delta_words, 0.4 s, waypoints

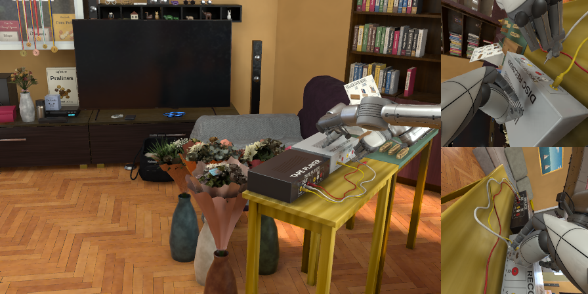R 605 732 1948, -49 81 33, -72 -16 -67, 0, tips 17 41 134, 18 62 136, 7 48 68, -11 46 60. L 482 682 2002, -43 82 38, -67 0 -74, 7, tips 16 -34 135, 17 -67 135, 6 -47 80, -11 -44 71. Base. Camera 795, 0 33 94, 100 -1 0

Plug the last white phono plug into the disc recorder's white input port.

R left 23 down 16 away 7 ccw 8 tipright 1t506531485i506465482m500500501r500500500 L right 0 tipaway 0 open 1t500500500i500500500m500500500r500500499 B500500500
